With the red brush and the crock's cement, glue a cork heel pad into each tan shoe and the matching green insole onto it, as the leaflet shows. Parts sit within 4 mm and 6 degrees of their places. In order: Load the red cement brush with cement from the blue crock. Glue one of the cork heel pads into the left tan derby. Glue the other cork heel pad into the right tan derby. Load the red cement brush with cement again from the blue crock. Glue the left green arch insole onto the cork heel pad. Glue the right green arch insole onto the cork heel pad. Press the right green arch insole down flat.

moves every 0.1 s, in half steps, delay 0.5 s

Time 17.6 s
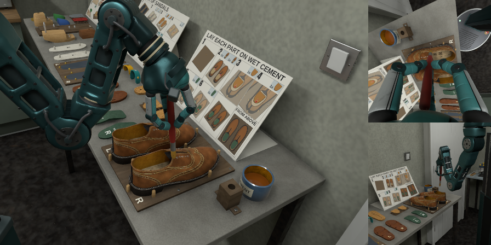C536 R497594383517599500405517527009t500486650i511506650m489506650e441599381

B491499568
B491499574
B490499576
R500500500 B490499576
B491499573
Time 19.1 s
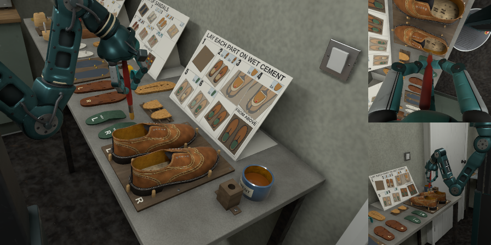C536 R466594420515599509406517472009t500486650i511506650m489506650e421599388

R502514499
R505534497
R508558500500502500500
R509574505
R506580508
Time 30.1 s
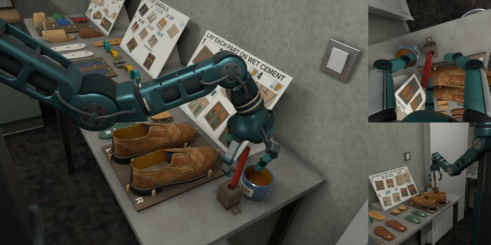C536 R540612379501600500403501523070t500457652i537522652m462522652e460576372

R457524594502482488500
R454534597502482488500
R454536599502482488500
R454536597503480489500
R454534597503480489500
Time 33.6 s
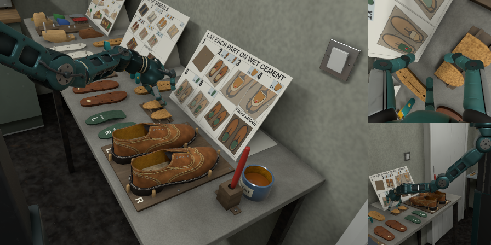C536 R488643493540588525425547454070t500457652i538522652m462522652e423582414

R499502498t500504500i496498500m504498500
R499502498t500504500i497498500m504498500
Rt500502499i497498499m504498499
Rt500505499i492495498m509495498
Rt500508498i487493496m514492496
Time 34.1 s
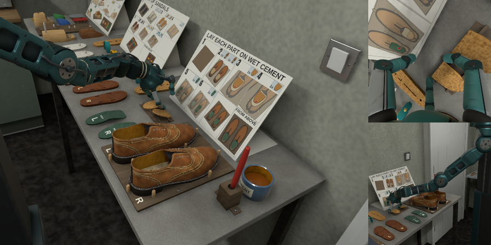C536 R488647493540588525425547453063t500460652i534520652m465520652e423580416

Rt500508498
hold
Rt500495502i499500501m501499500
Rt500493503
Rm502499500
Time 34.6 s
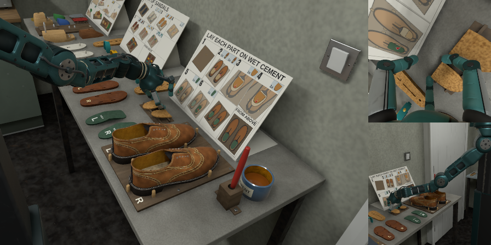C536 R488647493540588525425547454055t500467651i532518652m467519652e423581416

Ri498499500
Ri497498500m504498500
R500500500
R500494500
R500484500i496498499m505497499
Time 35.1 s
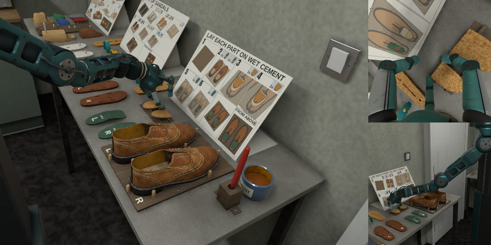C536 R488647493540588525425547454058t500465652i533519653m467519653e423580416

R500466500
R499448498501500498500
R494430484504500493500i495497499m505497499
R491418468507500490500m506497499
R486414448509500484500i495497498m506496498
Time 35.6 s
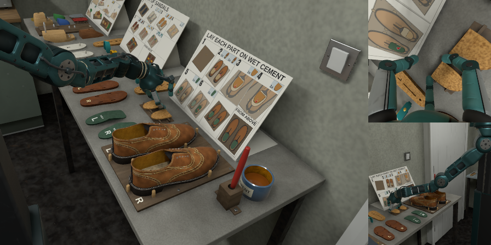C536 R488646493540588525425547454058t500464653i533519653m467519653e423582415

R484412435513500479500i494497498
R482414428516500475500
R483418424516500474500i493496498m506496498
R482436420517500472500
R480456413517502470500m507496498
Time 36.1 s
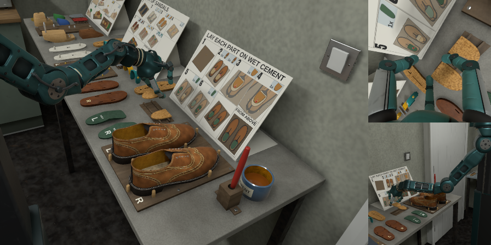C536 R487627487546584529429554456057t500464653i533519653m468519653e417592404

R478480406520502468500i493496498
R479494402520502466500
R481502411518500468500i492495498
R482504420517500472500m508496498
R483506426516500474500
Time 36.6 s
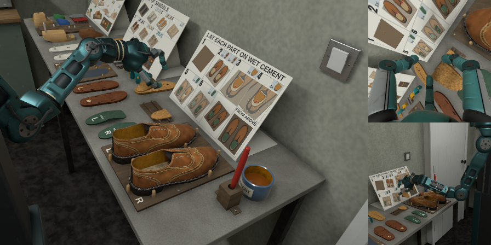C536 R482609467564566540444575465057t500464653i533519653m468519653e406604382

R482504428516500475500
R482504428516500475500i491495498m508495498
R483502424517500472500
R480502419517500470500
R481502430516498474500i491495498m509495498
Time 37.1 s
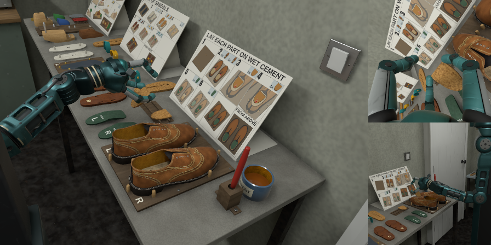C536 R477607444578539548466592480057t500464653i532519653m468519653e392608356

R486502450512498481500i490494498
R493502473507500490500
R498500491i490494497m510494497
hold
hold
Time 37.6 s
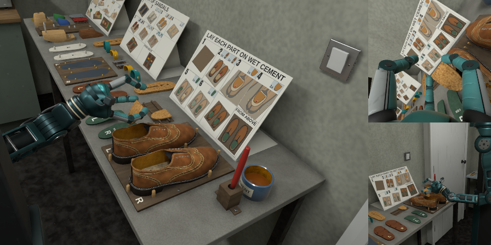C536 R473608424584513552489599493057t500464653i532519653m468519653e380605343

R500500500
Rm511494497
R498506499498500501500i490494497
R496516499497500503500
R493530496496502507500
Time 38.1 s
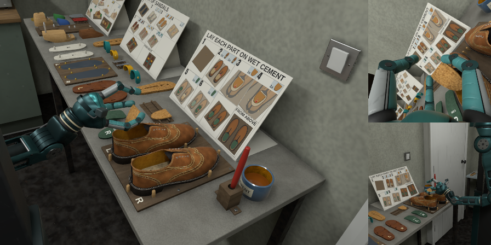C536 R472608420585507552494600496057t500464653i532518653m468519653e378605342

R491542495493504508500m512493497
R489548495494502507500i489494497m512493496
R486548492
R484544491499500502500
R484538489i489494496m512493496
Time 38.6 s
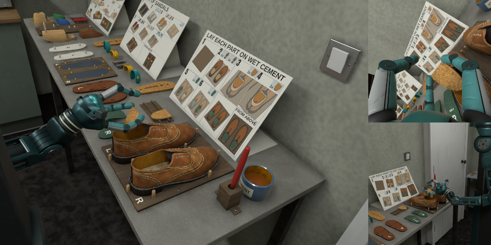C536 R471612420585511551490599494057t500464653i532518653m468519653e378605341

R488528492
R491516495i488493496
R494508498m512493496
hold
Rm513493496
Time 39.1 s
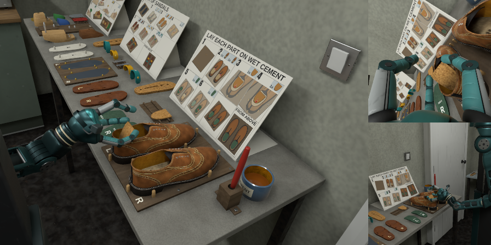C536 R467623418585514551488599492057t500464653i532518653m468518652e379604340

hold
Rt500499500
Rt500494500i493496497m507496497
Rt500491500i497498498m503498498
Rt500492500i498499498m502499498
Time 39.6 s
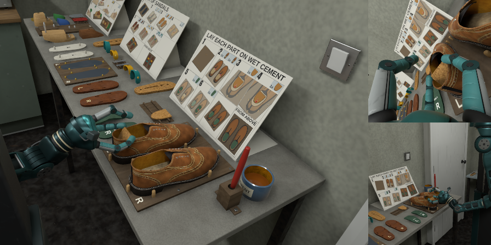C536 R466625417585515551488599492056t500464653i532519652m468518652e379604339

Ri499499499m500500499
Ri500500499m499500499
Ri501501500m499501500
Ri502501500m498501500
Ri503502501m497502501
